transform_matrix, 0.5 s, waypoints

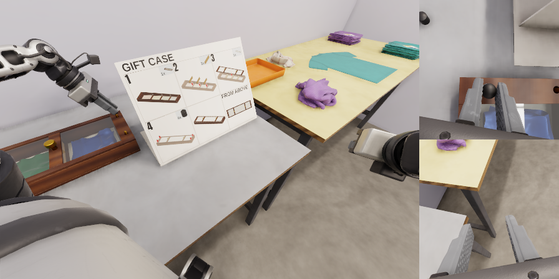R 499 -144 142, 75 0 -66, 0 -100 0, 42. L 357 566 93, 39 -28 -88, -58 -81 0, 17. Base. Head 30 45. Camera 110 41 418, 61 35 -71, 50 -87 0
right matrix: 0.663 0.003 0.748 0.499 0.002 -1.000 0.003 -0.144 0.748 0.000 -0.663 0.142; gripper: 0.042
left matrix: 0.716 -0.582 0.386 0.357 -0.512 -0.813 -0.275 0.566 0.474 0.000 -0.880 0.093; gripper: 0.017
base: 0.000 0.000 0.000
head: 0.522 0.784

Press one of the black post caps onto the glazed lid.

right matrix: 0.664 0.003 0.748 0.499 0.002 -1.000 0.002 -0.144 0.748 0.000 -0.664 0.141
left matrix: 0.717 -0.582 0.384 0.357 -0.512 -0.813 -0.276 0.567 0.473 0.000 -0.881 0.085; gripper: 0.008
